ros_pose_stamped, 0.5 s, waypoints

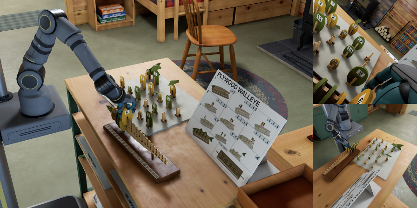R 378 -236 132, -1 13 -99, 99 14 1, 30, tips 13 9 105, 12 66 105, 5 38 53. Base. Camera -118 -1549 1059, 36 76 -53, 90 -43 0
pose: {position: {x: 0.3778, y: -0.2357, z: 0.1322}, orientation: {x: -0.653, y: -0.755, z: -0.044, w: 0.046}}
gripper: {position: 0.0302}
thumb: {thumb_x: 0.0126, thumb_y: 0.0088, thumb_z: 0.1046}
index: {index_x: 0.0123, index_y: 0.0656, index_z: 0.1052}
middle: {middle_x: 0.0054, middle_y: 0.0378, middle_z: 0.0530}
base: {forward: 0.0000, left: 0.0000, turn_left: 0.000}

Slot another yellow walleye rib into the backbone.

pose: {position: {x: 0.3781, y: -0.2357, z: 0.1209}, orientation: {x: -0.653, y: -0.755, z: -0.044, w: 0.046}}
gripper: {position: 0.0148}
thumb: {thumb_x: 0.0126, thumb_y: 0.0288, thumb_z: 0.1016}
index: {index_x: 0.0145, index_y: 0.0458, index_z: 0.1013}
middle: {middle_x: 0.0054, middle_y: 0.0378, middle_z: 0.0529}
